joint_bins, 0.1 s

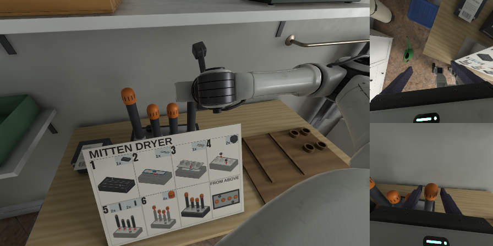R joints 88 61 -85 134 -147 97 92, 523 -313 289, 78 -35 -53, -41 -91 0, 61. L joints 116 60 -98 117 108 -97 69, 381 260 275, 0 0 -100, 20 -98 0, 128. Torso joints 392. Base. Head -32 42. Camera 141 -44 568, 63 -39 -67, -53 -85 0

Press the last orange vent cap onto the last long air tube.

132 127 127 134 131 134 132 121 127 128 127 129 127 129 128 255 130 128 128 128 128 128
